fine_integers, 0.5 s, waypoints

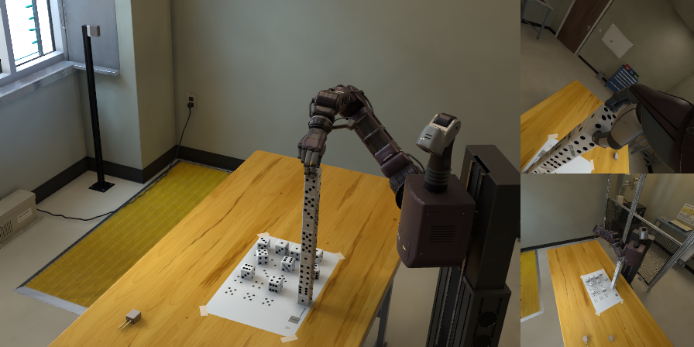R 389 -12 437, 11 24 -96, 44 86 26, 34, tips 13 15 104, 20 61 105, 6 61 105, -9 35 47, -18 35 43. Base. Camera 661 1537 1261, -7 -88 -47, -100 7 2
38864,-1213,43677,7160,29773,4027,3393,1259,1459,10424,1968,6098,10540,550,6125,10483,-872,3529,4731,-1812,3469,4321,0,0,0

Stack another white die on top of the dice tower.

38868,-1200,43596,7161,29779,4027,5873,1224,286,10437,2000,7448,10556,562,7428,10502,-872,3479,5030,-1812,3419,4571,2,-3,1
